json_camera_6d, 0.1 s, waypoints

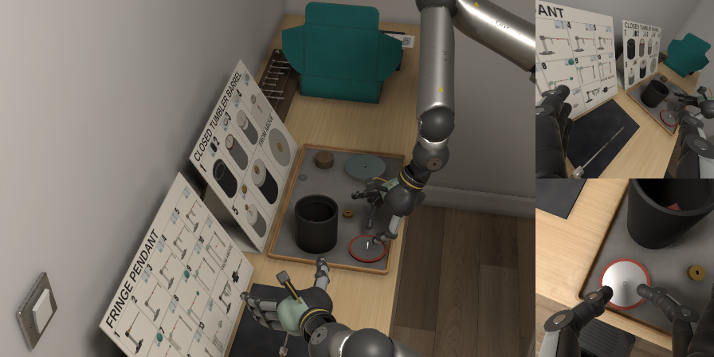R 243 120 1704, -44 73 52, -21 -65 73, 28, tips 0 -24 145, 23 102 129, 0 22 146, -23 102 129. L 35 193 1346, -28 -28 92, 85 -52 11, 126, tips 0 76 145, 23 -74 147, 0 -74 147, -23 -74 147. Base. Camera 1249, -3 -77 -64
{"right": {"position": [0.243, 0.120, 1.704], "rotation": [-0.873, -0.210, -0.441, -0.214, -0.648, 0.731], "gripper": 0.028, "thumb": [0.000, -0.024, 0.145], "index": [0.023, 0.102, 0.129], "middle": [0.000, 0.022, 0.146], "ring": [-0.023, 0.102, 0.129]}, "left": {"position": [0.035, 0.193, 1.346], "rotation": [-0.445, -0.811, -0.380, 0.850, -0.516, 0.105], "gripper": 0.126, "thumb": [0.000, 0.076, 0.145], "index": [0.023, -0.074, 0.147], "middle": [0.000, -0.074, 0.147], "ring": [-0.023, -0.074, 0.147]}, "base": [0.000, 0.000, 0.000]}

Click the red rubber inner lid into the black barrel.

{"right": {"position": [0.236, 0.134, 1.716], "rotation": [-0.875, -0.211, -0.435, -0.208, -0.648, 0.732], "gripper": 0.027, "thumb": [0.000, -0.023, 0.145], "index": [0.023, 0.103, 0.129], "middle": [0.000, 0.022, 0.146], "ring": [-0.023, 0.103, 0.129]}, "left": {"position": [0.034, 0.193, 1.346], "rotation": [-0.444, -0.811, -0.380, 0.850, -0.515, 0.106], "gripper": 0.126, "thumb": [0.000, 0.076, 0.145], "index": [0.023, -0.074, 0.147], "middle": [0.000, -0.074, 0.147], "ring": [-0.023, -0.074, 0.147]}, "base": [-0.001, 0.000, 0.000]}
